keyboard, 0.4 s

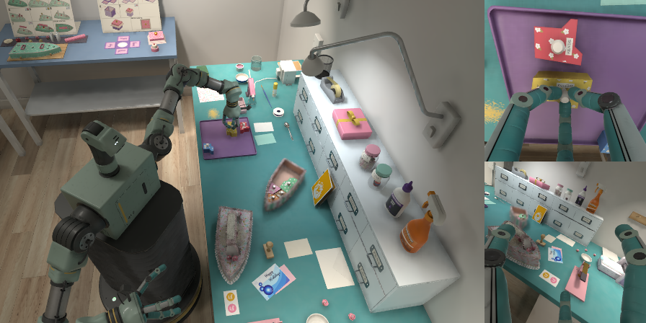R -178 1029 354, 88 7 48, 47 12 -88, 142, tips 0 -82 147, 71 41 147, -71 41 147. L -13 1253 1325, 0 100 -1, 68 0 -74, 11, tips 0 13 146, 12 -7 145, -11 -7 146. Base. Camera 1304, 3 76 65, 100 -3 0

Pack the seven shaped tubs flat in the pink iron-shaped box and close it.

L> d4 r46 s5 q2 x11 thumb 0 -4 -2 index -4 2 -2 middle 3 2 -2
